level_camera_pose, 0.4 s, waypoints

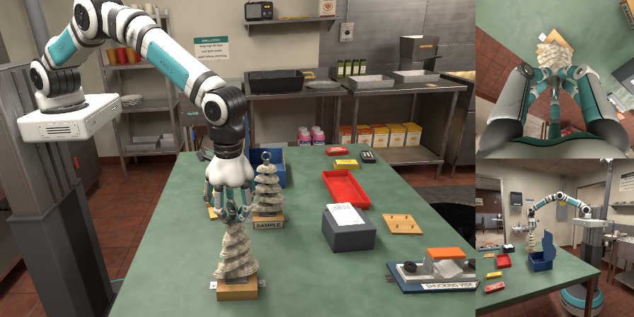R -35 411 619, 0 100 0, 98 0 -19, 27, tips 0 -21 146, 20 -6 147, 12 18 147, -13 18 147, -21 -7 146. Base. Camera 633, -2 41 91, 100 5 0
R491603405500600500598500481027t500500500i500500500m500500500r500500500l500500500 B500500500

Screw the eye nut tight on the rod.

R491603405500600500581500559027i501501500m500501499r499500500l500499500
